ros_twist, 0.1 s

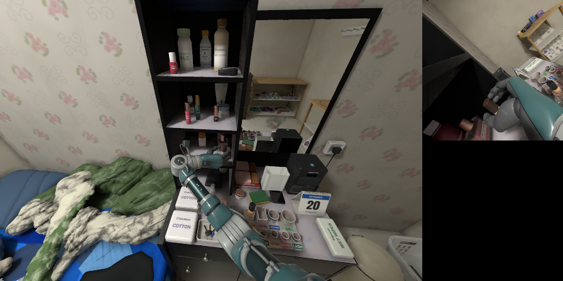R 645 -220 563, 70 -71 -8, -71 -70 1, 31, tips 15 24 124, 24 70 125, 6 70 126, -10 40 66, -22 39 60. Base. Head -15 34. Camera 140 -25 977, 80 -21 -56, -26 -97 0

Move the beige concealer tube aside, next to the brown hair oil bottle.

twist: {linear: {x: 0.000, y: 0.000, z: 0.000}, angular: {x: 0.00, y: 0.00, z: 0.00}}
gripper: {position: 0.025}
thumb: {thumb_x: 0.001, thumb_y: 0.012, thumb_z: 0.000}
index: {index_x: 0.000, index_y: -0.028, index_z: 0.000}
middle: {middle_x: 0.000, middle_y: -0.027, middle_z: 0.000}
ring: {ring_x: 0.000, ring_y: 0.000, ring_z: 0.000}
little: {little_x: 0.000, little_y: 0.000, little_z: 0.000}
cmd_vel: {linear: {x: 0.000, y: 0.000}, angular: {z: 0.00}}
head: {pan: 0.00, tilt: 0.00}
